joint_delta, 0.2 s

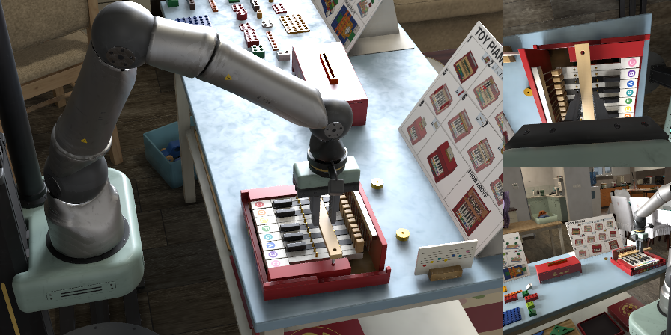R joints 55 22 41 109 -18 55 -93, 474 -168 91, 1 0 -100, -100 4 -1, 21. Torso joints 355. Base. Camera 122 -1170 1059, 17 76 -63, 98 -22 -1

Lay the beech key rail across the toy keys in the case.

R496504499497498505503479 B500500500
